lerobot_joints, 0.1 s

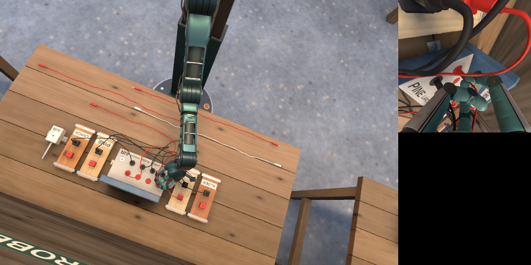R joints -19 38 56 -7 -89 48, 659 95 83, 64 -38 -66, 58 -32 75, 16, tips 0 30 107, 8 5 150, -9 5 150. Torso joints 757. Base. Camera 728 119 1194, -31 5 -95, -34 93 16
{"j1.pos": -18.7, "j2.pos": 38.0, "j3.pos": 55.8, "j4.pos": -6.9, "j5.pos": -88.9, "j6.pos": 48.5, "grip.pos": 11, "thumb_x.pos": 0.0, "thumb_y.pos": 29.7, "thumb_z.pos": 106.8, "index_x.pos": 8.3, "index_y.pos": 4.8, "index_z.pos": 149.8, "middle_x.pos": -8.7, "middle_y.pos": 5.0, "middle_z.pos": 149.8, "t1.pos": 757.3, "forward.pos": 0.0, "left.pos": 0.0, "turn_left.pos": 0.0}

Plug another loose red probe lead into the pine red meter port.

{"j1.pos": -18.5, "j2.pos": 39.2, "j3.pos": 51.8, "j4.pos": -6.7, "j5.pos": -86.9, "j6.pos": 48.5, "grip.pos": 1, "thumb_x.pos": 0.0, "thumb_y.pos": 28.6, "thumb_z.pos": 105.0, "index_x.pos": -2.7, "index_y.pos": -0.2, "index_z.pos": 143.6, "middle_x.pos": 2.7, "middle_y.pos": -1.2, "middle_z.pos": 143.4, "t1.pos": 756.6, "forward.pos": 0.0, "left.pos": 0.0, "turn_left.pos": 0.0}
